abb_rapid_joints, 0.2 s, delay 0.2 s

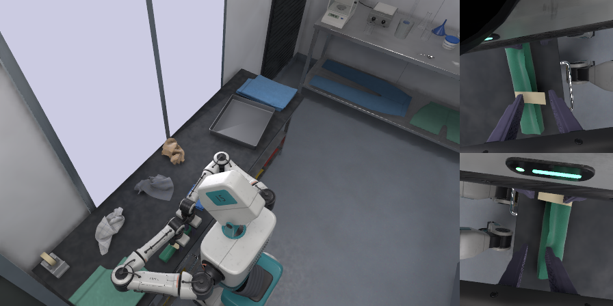R joints 88 16 -94 113 88 -87 5, 329 -8 31, -2 0 -100, 100 4 -2, 36. L joints 90 34 -95 130 82 -87 8, 330 102 37, 8 1 -100, -100 -4 -8, 50. Torso joints 255. Base. Camera -202 532 1639, 33 -53 -78, -81 -58 6
T_ROB_R: MoveAbsJ [88.2,15.9,-93.7,113.3,87.8,-86.9,4.9], vmax, fine, tool0;
T_ROB_R: g_MoveTo 35.7;
T_ROB_L: MoveAbsJ [89.9,34.5,-95.1,129.7,82.1,-86.9,8.0], vmax, fine, tool0;
T_ROB_L: g_MoveTo 50.0;
Set_torso [254.6];
Set_base [0.0,0.0,0.0];

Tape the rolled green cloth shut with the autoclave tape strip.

T_ROB_L: MoveAbsJ [89.3,34.8,-94.3,126.0,85.9,-86.6,3.7], vmax, fine, tool0;
Set_base [-0.1,0.0,0.0];
